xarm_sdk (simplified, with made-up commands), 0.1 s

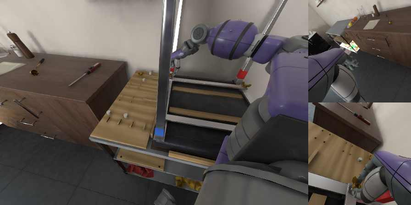R 447 -526 113, 0 0 -100, 97 23 0, 5, tips 16 32 124, 16 59 125, 6 45 63, -10 43 56. L 435 408 466, 0 0 -100, -100 0 0, 96, tips 15 12 123, 21 -106 124, 4 -106 125, -13 -107 122. Base. Head -50 45. Camera 179 -62 409, 45 -54 -71, -77 -64 0
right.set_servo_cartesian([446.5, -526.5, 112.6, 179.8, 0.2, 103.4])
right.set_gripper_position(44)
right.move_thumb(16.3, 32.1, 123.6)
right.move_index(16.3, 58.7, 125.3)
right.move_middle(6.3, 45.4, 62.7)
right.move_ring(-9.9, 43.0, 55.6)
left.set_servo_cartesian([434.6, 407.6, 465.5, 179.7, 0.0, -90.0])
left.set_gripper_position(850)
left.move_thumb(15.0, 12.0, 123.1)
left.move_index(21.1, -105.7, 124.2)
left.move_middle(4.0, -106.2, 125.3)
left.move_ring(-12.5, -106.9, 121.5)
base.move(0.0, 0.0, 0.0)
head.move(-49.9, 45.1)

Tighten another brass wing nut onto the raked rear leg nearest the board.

right.set_servo_cartesian([446.6, -526.5, 110.3, 179.7, 0.2, 103.3])
right.set_gripper_position(0)
right.move_thumb(18.2, 44.0, 119.7)
right.move_index(17.8, 46.5, 121.2)
right.move_middle(6.3, 45.5, 62.6)
right.move_ring(-9.9, 43.0, 55.5)
base.move(-0.1, 0.0, 0.0)
